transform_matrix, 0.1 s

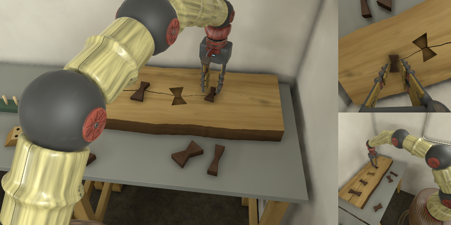R 716 -331 921, 1 -1 -100, 38 92 0, 32. Base. Camera -141 -229 1692, 69 4 -73, 4 -100 -2
matrix: -0.925 0.381 0.010 0.716 0.381 0.925 -0.006 -0.331 -0.012 -0.001 -1.000 0.921; gripper: 0.032
base: 0.000 0.000 0.000

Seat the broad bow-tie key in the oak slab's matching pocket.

matrix: -0.901 0.410 0.139 0.701 0.405 0.912 -0.063 -0.325 -0.153 0.000 -0.988 0.956; gripper: 0.038
